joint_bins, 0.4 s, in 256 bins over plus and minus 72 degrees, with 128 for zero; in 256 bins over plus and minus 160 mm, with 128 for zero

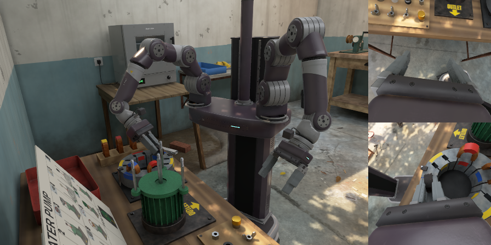R joints 12 31 33 83 -130 -66 -146, 444 -109 90, -12 74 -67, 99 16 0, 18. L joints 48 9 43 112 87 40 23, 379 333 76, 59 -29 -75, -46 -89 -2, 94. Torso joints 625. Base. Camera 1075 573 532, -72 -61 -35, -63 77 -5

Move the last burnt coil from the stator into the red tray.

128 126 127 129 127 127 129 0 128 128 128 128 128 128 128 255 128 128 128 128
